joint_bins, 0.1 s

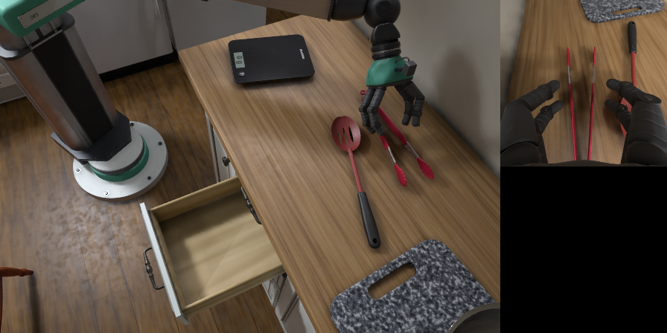R joints -20 221 263 -39 -66 154, 1100 225 964, 58 -40 -71, -58 -82 0, 69, tips 18 -43 146, 18 42 146, -18 42 146, -18 -42 146. Torso joints 808. Camera 1153 -372 1601, -32 41 -85, 79 62 0

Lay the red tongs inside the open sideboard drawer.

128 129 129 129 127 127 141 128 128 128 128 128 128 128 128 128 128 128 128 128
